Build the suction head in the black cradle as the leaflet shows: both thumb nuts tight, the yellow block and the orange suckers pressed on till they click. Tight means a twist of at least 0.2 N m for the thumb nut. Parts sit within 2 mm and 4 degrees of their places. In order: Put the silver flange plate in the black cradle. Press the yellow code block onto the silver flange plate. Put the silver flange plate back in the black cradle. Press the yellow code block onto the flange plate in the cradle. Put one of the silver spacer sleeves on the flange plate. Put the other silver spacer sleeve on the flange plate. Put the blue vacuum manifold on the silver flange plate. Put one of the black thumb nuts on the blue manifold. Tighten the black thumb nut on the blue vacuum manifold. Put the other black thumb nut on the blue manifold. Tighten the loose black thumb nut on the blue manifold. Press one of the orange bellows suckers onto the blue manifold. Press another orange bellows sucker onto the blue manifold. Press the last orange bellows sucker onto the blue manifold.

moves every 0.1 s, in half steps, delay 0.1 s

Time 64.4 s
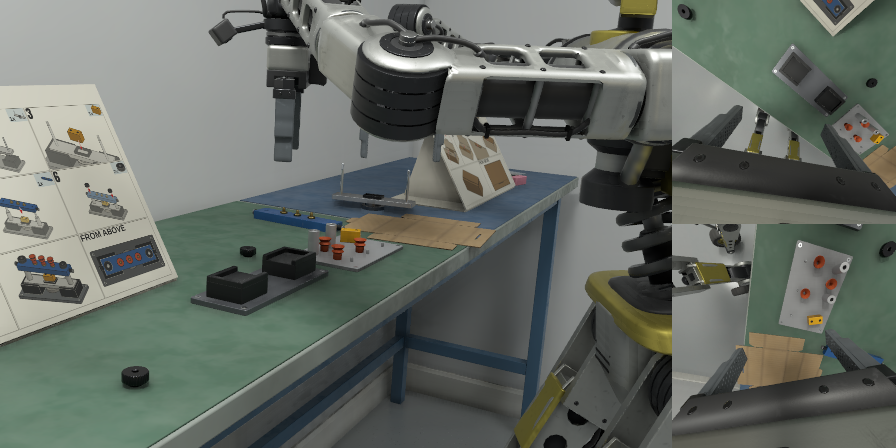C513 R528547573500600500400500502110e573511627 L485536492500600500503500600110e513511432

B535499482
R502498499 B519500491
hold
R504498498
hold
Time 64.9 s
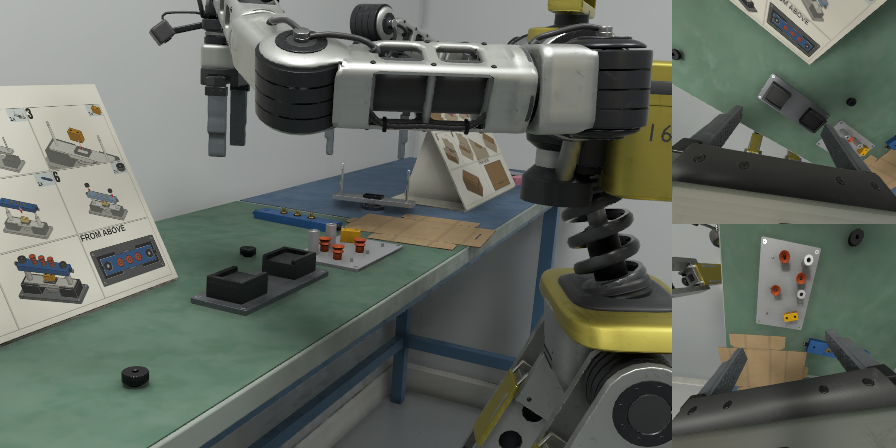C513 R516547578500600500400500509110e564511629 L468537499501600500508500600110e494511438

hold
hold
hold
R504506524500516500460
R506512550500530500460
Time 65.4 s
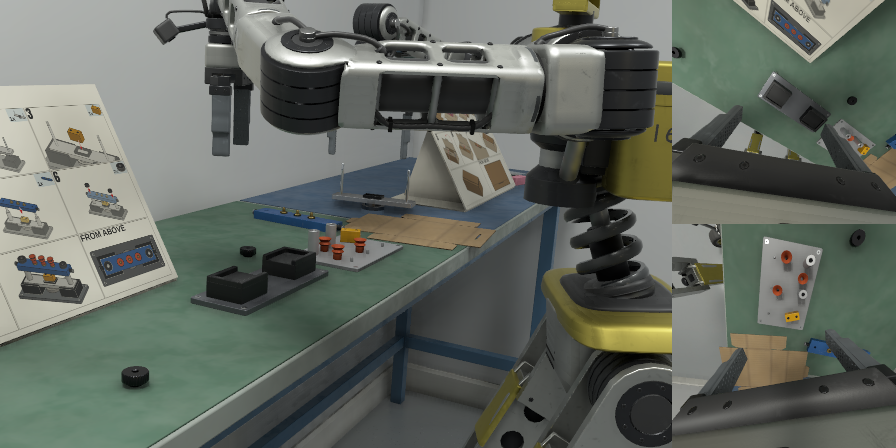C513 R517547577500600500400500508110e564511629 L470537499500600500508500600110e495511438

R506514560500536500460
R506514560500538500484
R506514560500538500500
R507514562500538500500
R507514562500538500500
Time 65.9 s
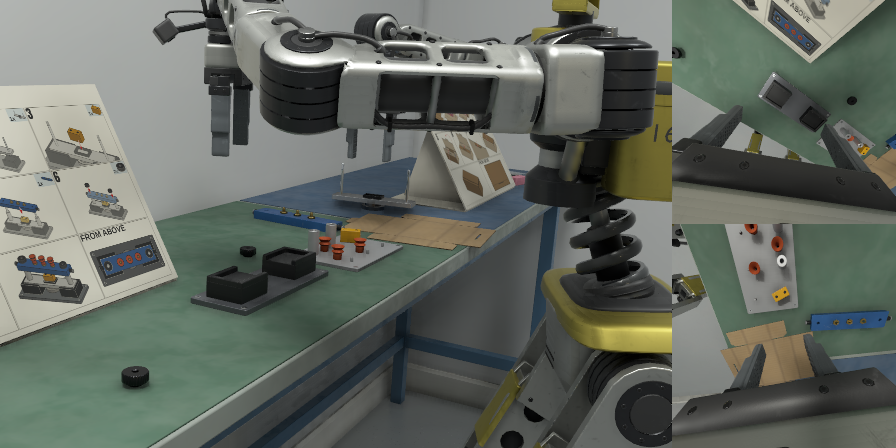C513 R519550593500600500408500540054e579508630 L470537499500600500508500600110e495511438

R506516560500536500500
R506516560503536501500
R508514560503538501500
R508514560500538500500
R506514560500538500500
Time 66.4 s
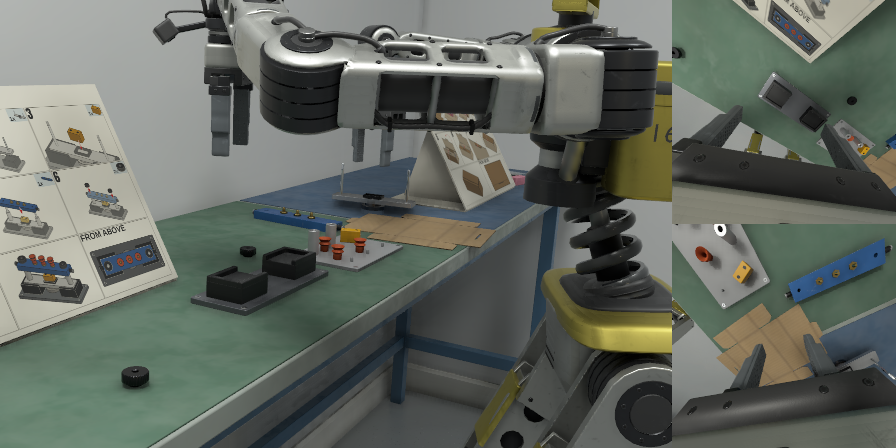C513 R521554609500600500428500569054e590504629 L470537499500600500508500600110e495511438

R507514562500538500500
R507514562500536500500
R506514560500536500500
R508516560502538499500e508504499
R506514560503538501500
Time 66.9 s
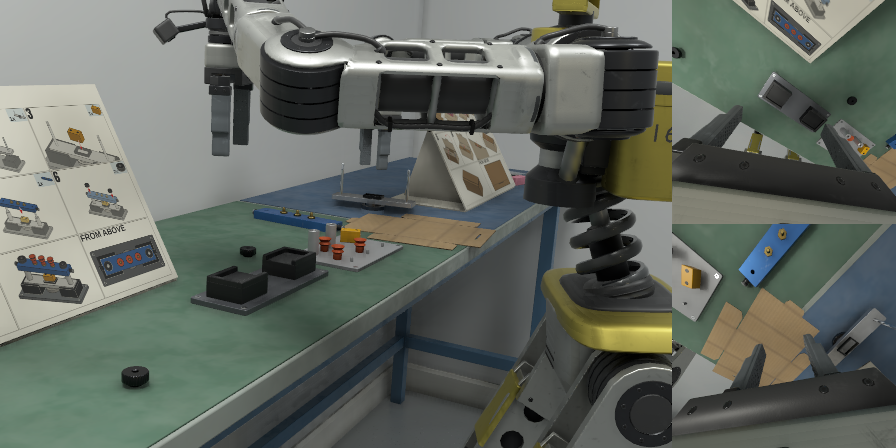C513 R523558626500600500457501590054e595502628 L470537499500600500508500600110e495511438

R506514560501538502500
R508514560500538500500
R506514560500536500500
R506516560500536500500
R506516560502538499500
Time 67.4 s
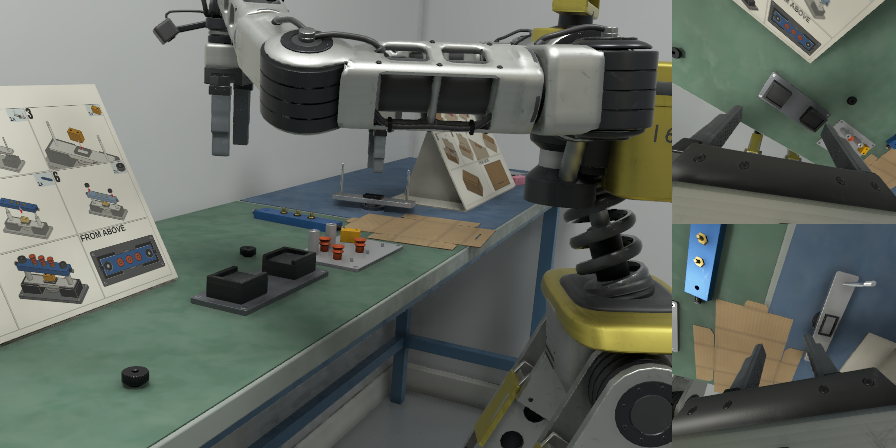C513 R525562643500600500491500600054e595502628 L470537499500600500508500600110e495511438

R506514560502538499500
R506514560500536500500
R506514554500532500500
R506510545503528501500
R503506527503516501500
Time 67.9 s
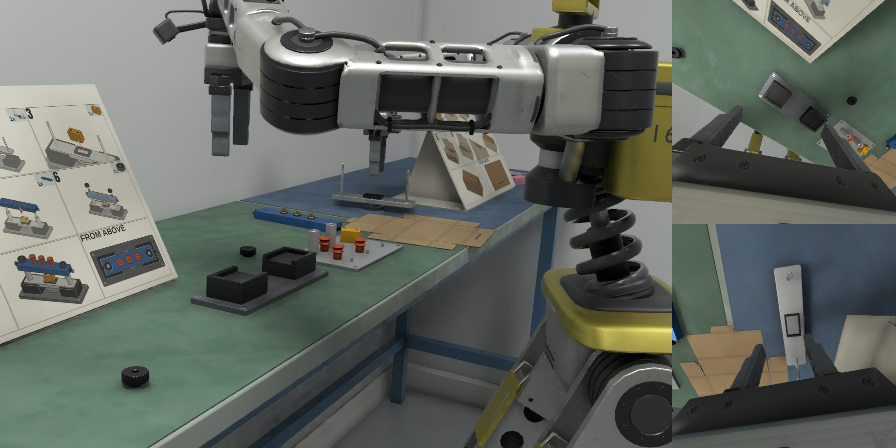C513 R527566659500600499525501597054e591504629 L470537499500600500508500600110e495511438

R501502508500506500500
R500500500
hold
hold
R497522499
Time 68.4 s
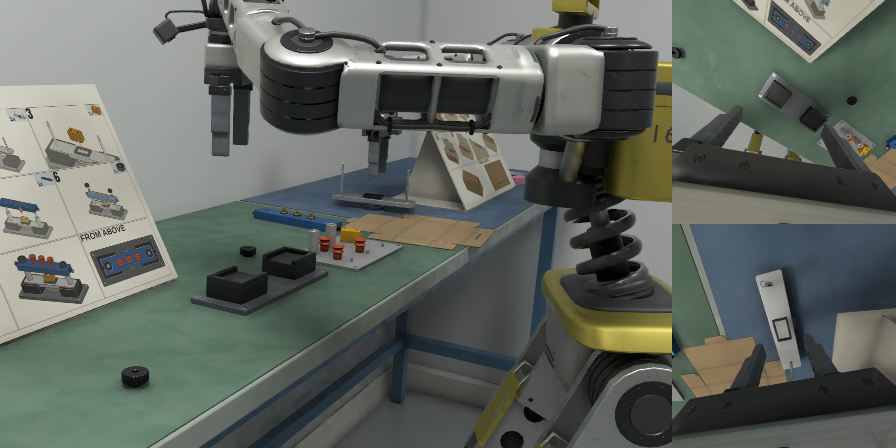C513 R527567662500600500533500594054e590504629 L470537499500600500508500600110e495511438

R495546498
R495556498
R495554498
R497548499501502502500
R500538500
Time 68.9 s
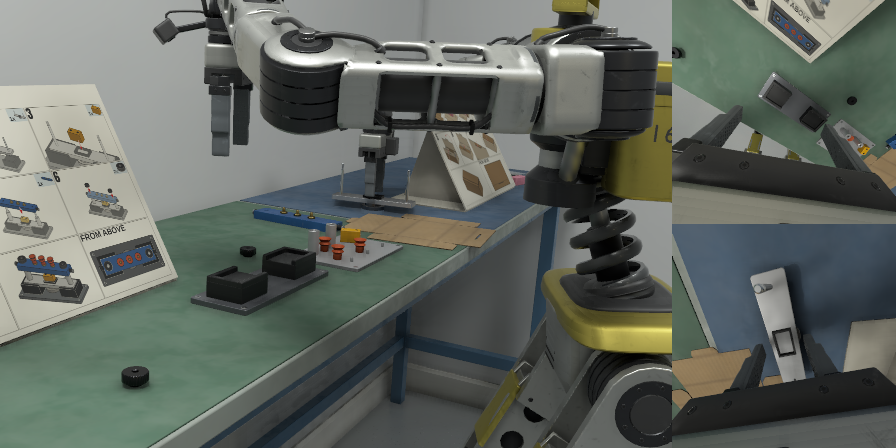C513 R526579662500600500533500594054e588506629 L470537499500600500508500600110e495511438

R502522499
hold
hold
R498498501502500499460
R498498501500500500460
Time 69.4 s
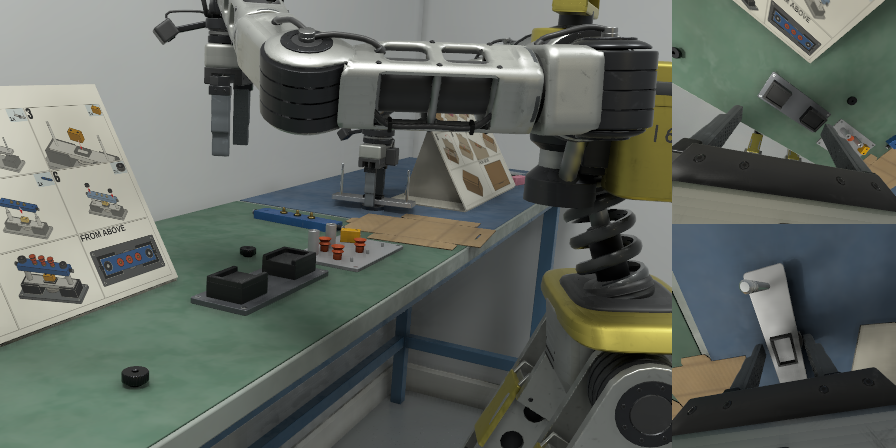C513 R526583662500600500534500594053e587506629 L470537499500600500508500600110e495511438

R499500498500500500460
hold
hold
hold
R496478486500496500500 L513504475e503492466
R494460470500492500500 L526508450e510484431
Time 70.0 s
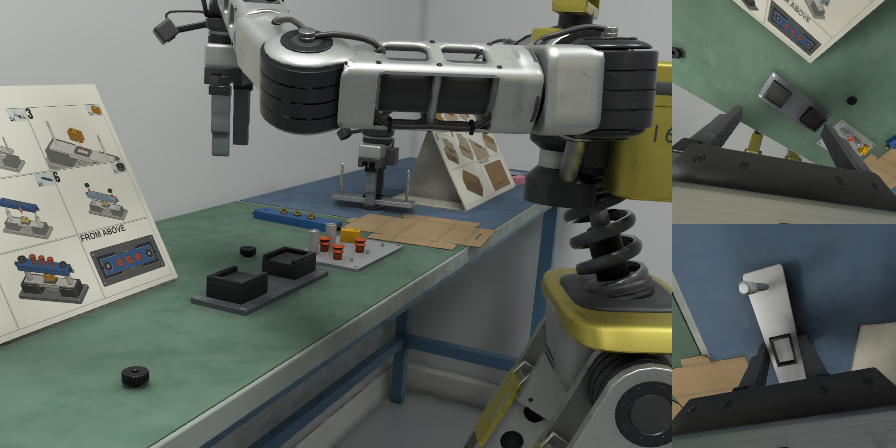C513 R526583662500600501534500594039e587506629 L470537499500600500508500600110e495511438

R488458440500486500500e510486498 L538510427e519474407
R480472413500478500500e514494498 L545512416e530466396
R477484399500472500500 L547516411e541466393
R477484399500474500500 L549514410e549470401
R478488396497474499500 L549514410
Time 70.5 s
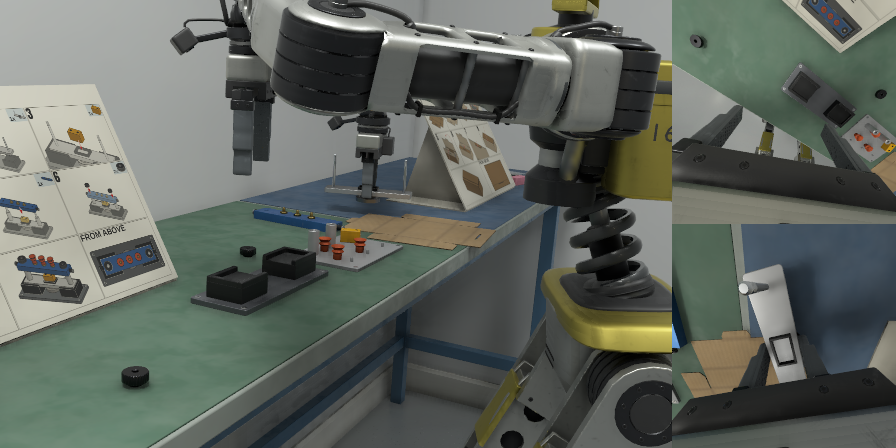C513 R522576644500600501518499598040e591504629 L479540480500600500508500600110e501504414

R476488397498474501500 L547514412
R476488397500474500500 L547514412
R478488396500474500500 L549514410
R476486397498474501500 L549514410
R476486397498474501500 L547514412
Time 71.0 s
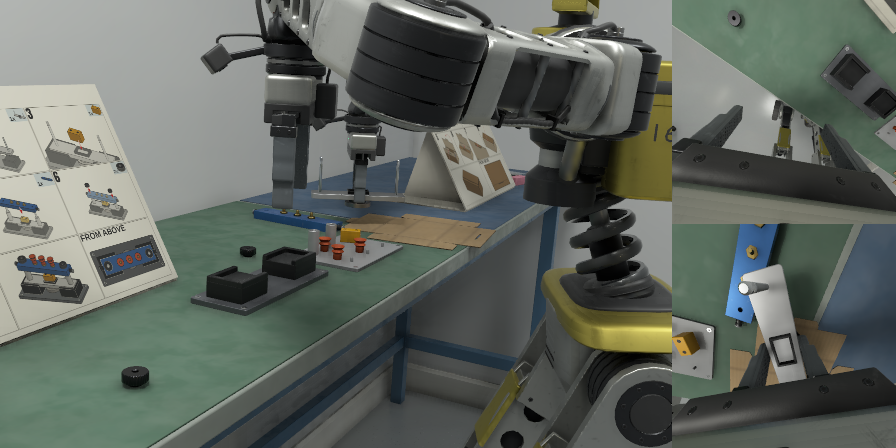C513 R515573616500600501493499600039e585507630 L493544456500600500508500600110e518505390

R476488397500472500500 L543514418
R476488397500472500500 L538512427
R477488399499474498500 L530508442
R477488399500474500500 L523506458
R476492397498474501500e410524477 L512504477
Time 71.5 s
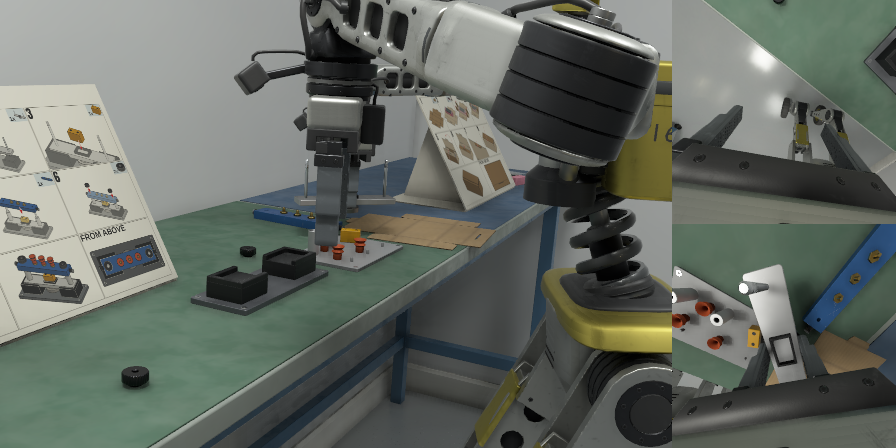C513 R509570588500600501468500595039e568514629 L504547435500600500508500600110e541508375

R478494396498474501500
R478496396500474500500
R478498398500474500500
R477498399500474500500
R476498397498474501500
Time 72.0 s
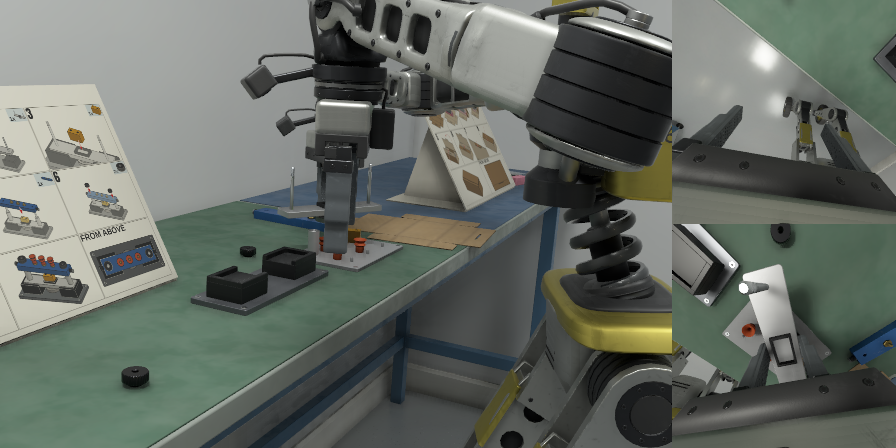C513 R503569560500600501446500584039e542522620 L505547432500600500508500600110e545508374

R476498397498474501500
R478500396500474500500
R478502396500474500500
R476502397498474501500
R477502399498474501500
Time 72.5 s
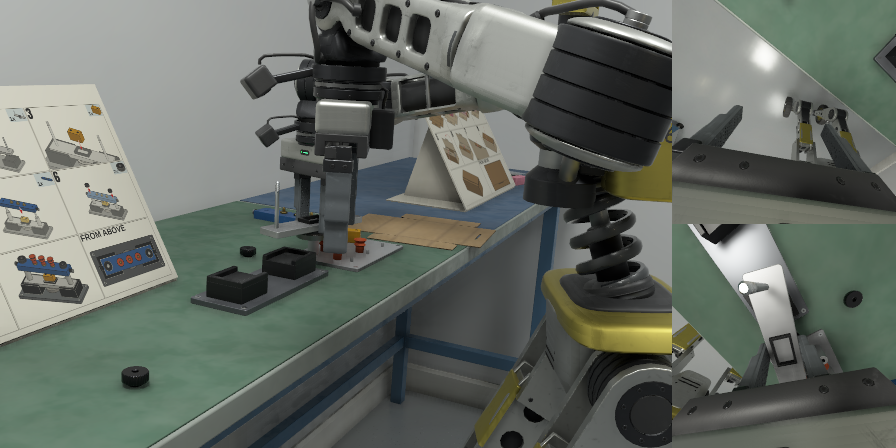C513 R496570532500600501427500568039e520526599 L505547432500600500508500600110e545508374

R477502399498474501500
R479502405498474501500
R481504415498478501500
R485510439500484500500
R491516463500490500500
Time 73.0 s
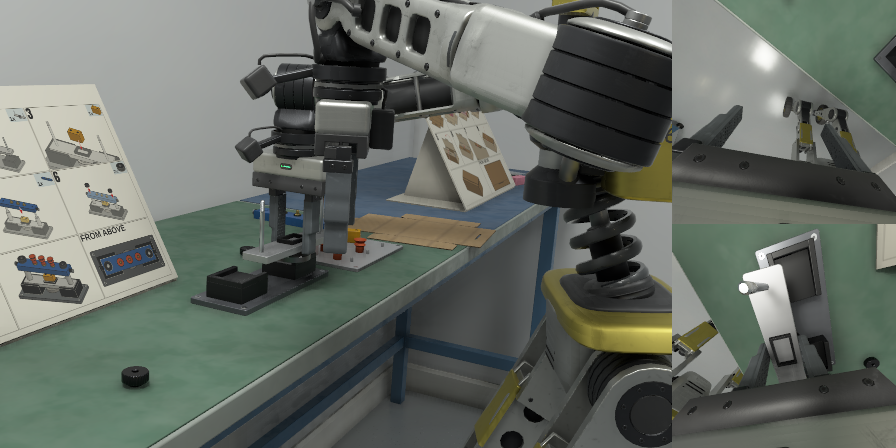C513 R490571506500600500413500549040e508526575 L505548432500600500508500600110e545508374

R496510484
R498502496
hold
hold
hold
R489502515
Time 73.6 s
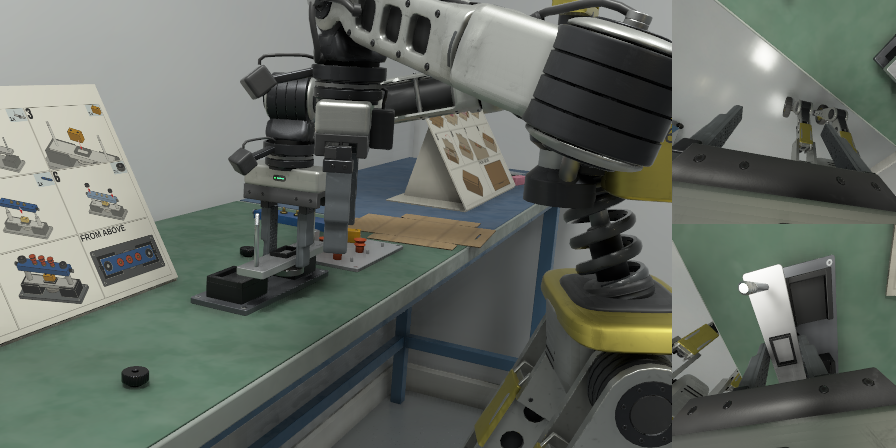C513 R489574501500600500411500545039e507527570 L505548432500600500508500600110e545508374

R476506530
R470510537500502500500
R472512536
R476512530502502499500
R482502519
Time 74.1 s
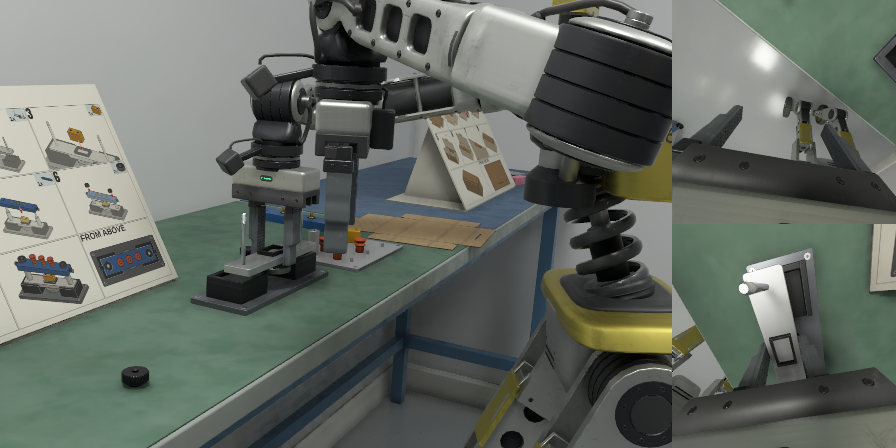C513 R483576508501600500411501546040e508527575 L505548432500600500508500600110e545508374

R491504510
R497510503
R500512500
R500512500
R501512502
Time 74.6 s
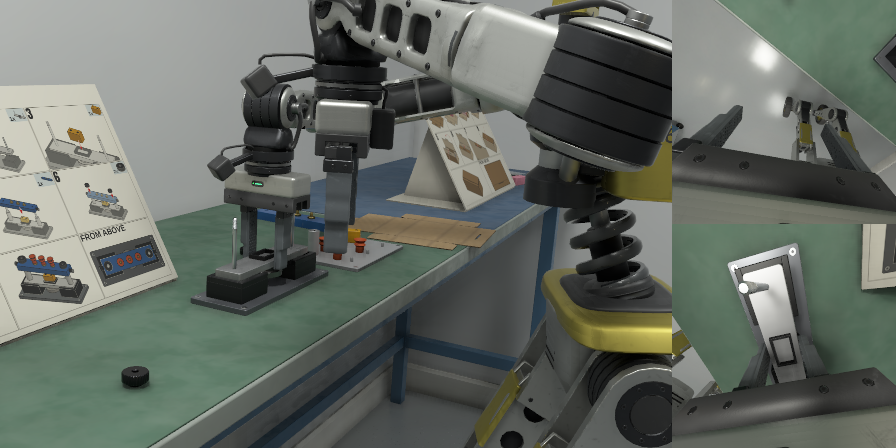C513 R481578510500600500411500546040e509528576 L505547432500600500508500600110e545508374

hold
hold
hold
R500498500500500500500
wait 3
R500500500500500500515
R500500500500500500511
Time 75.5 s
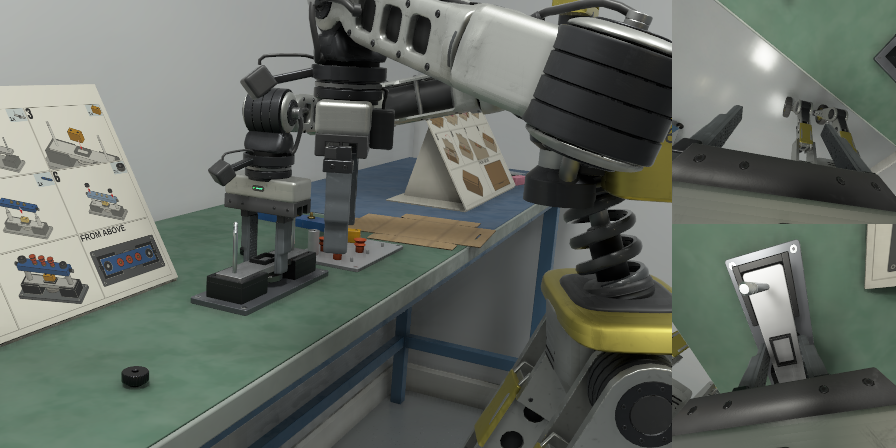C513 R481579510500600500411500546039e509528576 L505548432500600500508500600110e545508374

hold
hold
R501490502
R502466506500502500500
R510452524500498500497
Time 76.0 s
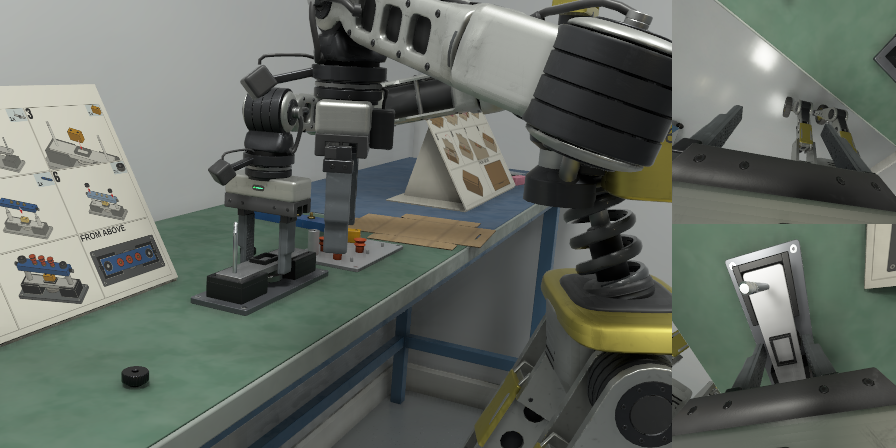C513 R481578510500600500411500546050e509528577 L505548432500600500508500600110e545508374

R527464558500490500500
R541482587500486500500
R546494598500486500500
R546500598499486498500
R546500598501484497500
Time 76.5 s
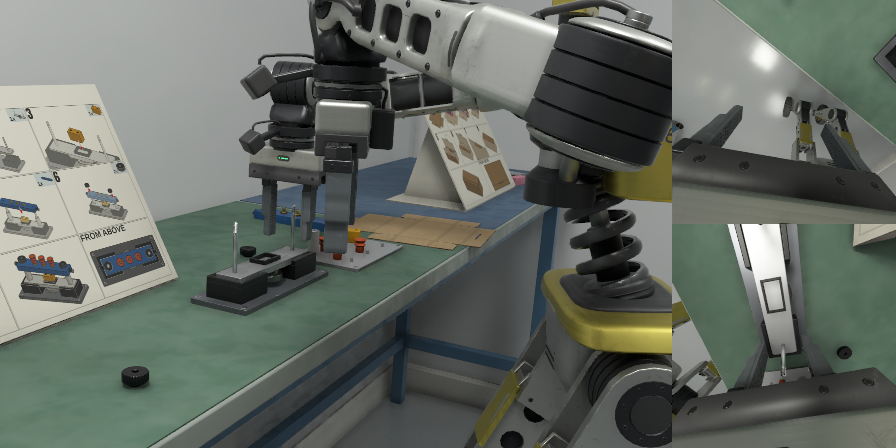C513 R487571524499600500408499540047e516525594 L505548432500600500508500600110e545508374

R546500598502484499500
R547500600500484500500
R547502600499486498500
R546502598501486497500
R543500595502484499500
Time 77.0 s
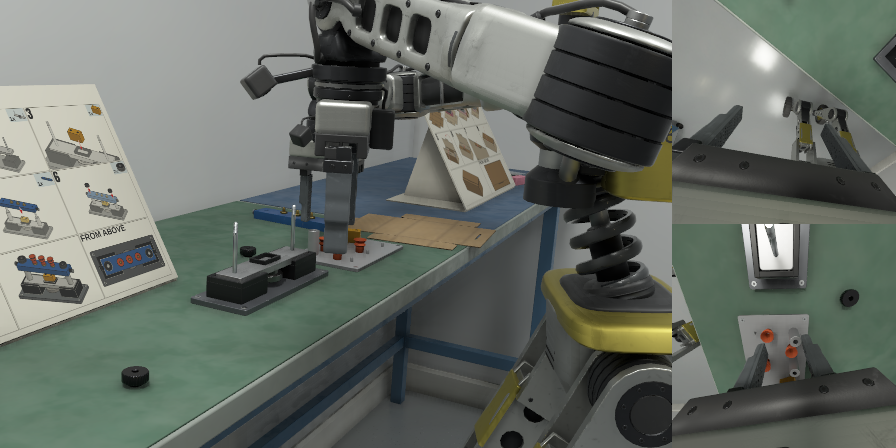C513 R501571554499600499403500525047e537522617 L505547432500600500508500600110e545508374

R540502589500486500500
R537504578500488500500
R530508559502490499500
R519508540
R509506520
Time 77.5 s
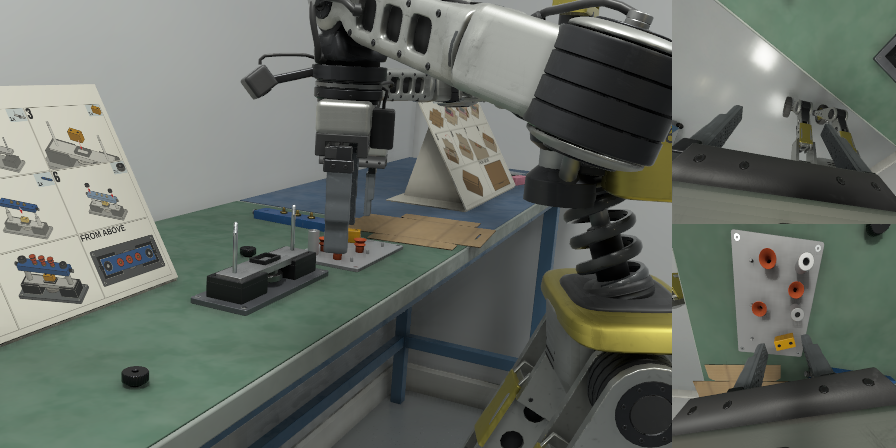C513 R511571574499600500401499514047e562516628 L505547432500600500508500600110e545508374

hold
hold
hold
hold
R497522499500498500500
R496544500
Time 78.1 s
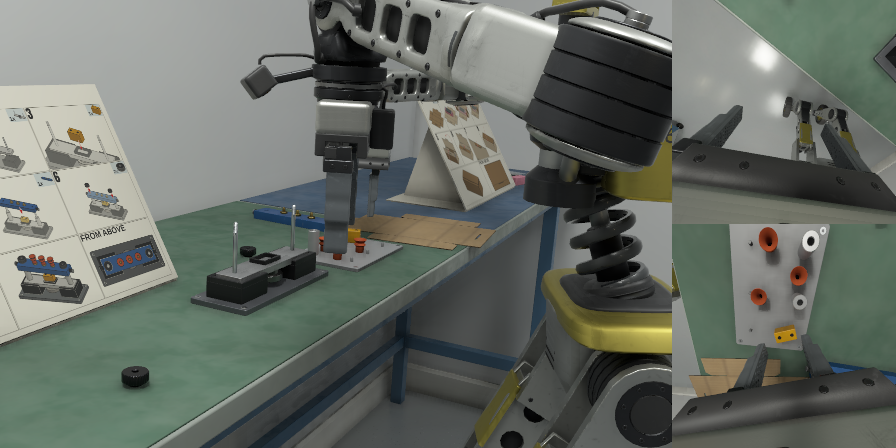C513 R513572578500600500401500513047e565515629 L505547432500600500508500600110e545508374

R496548502
R498540501
R500522500
R502508499
hold
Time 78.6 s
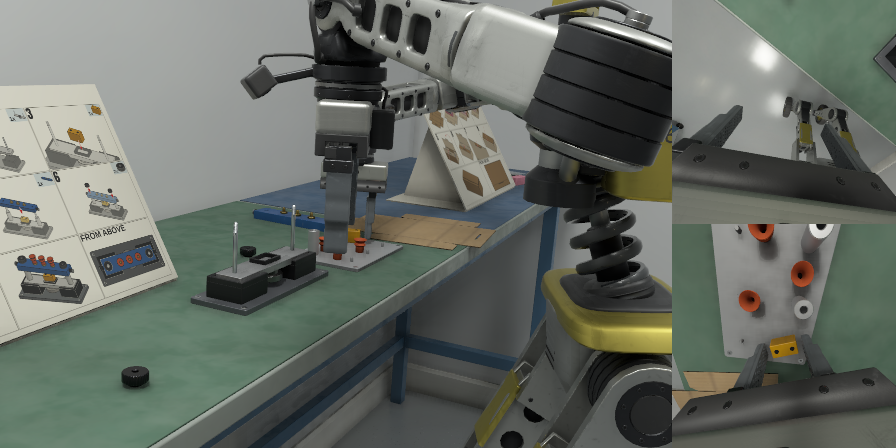C513 R512582578500600500401500512047e563518628 L505547432500600500508500600110e545508374

R500500500500500500460
R500498500500500500460
R500498500500500500464
R500500500
hold
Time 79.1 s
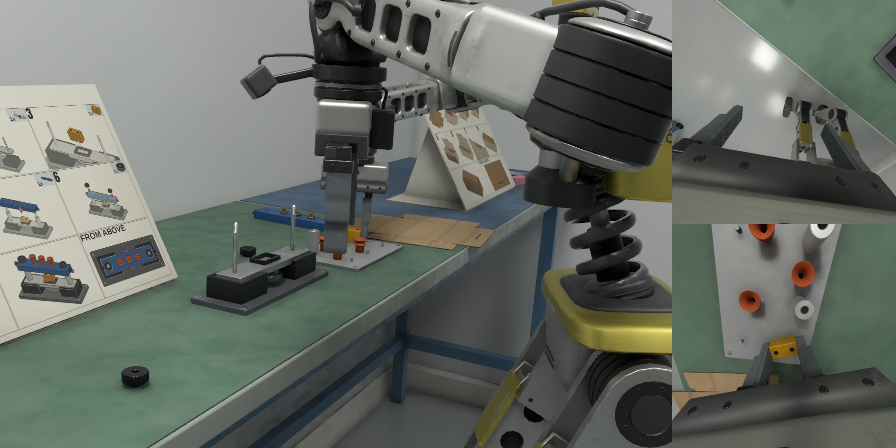C513 R512583578500600500401500512033e564518628 L505547432500600500508500600110e545508374

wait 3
R498474494500498500500
R493448488500494500500
R486438471500482500500
R480442452499470498500
R472454438499466498500e424502476
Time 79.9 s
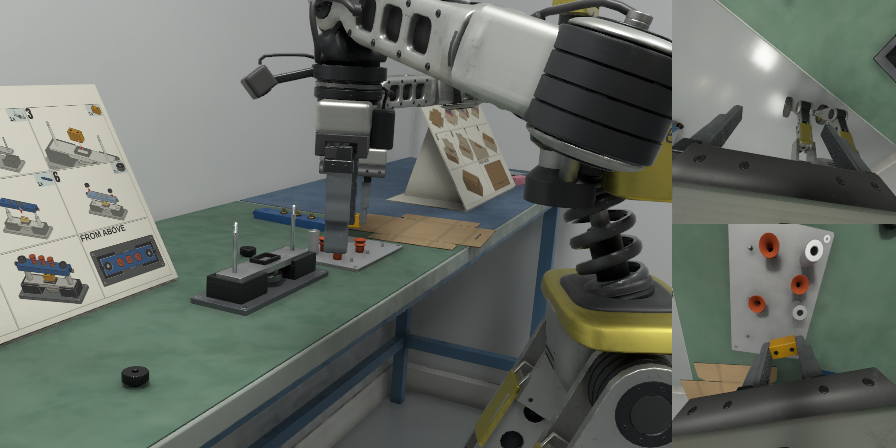C513 R511574575499600500400499505033e560517628 L505547432500600500508500600110e545508374

R468464431500466500500
R466470425500466500500
R465470424500464500500
R465470424500464500500
R466470425498466501500
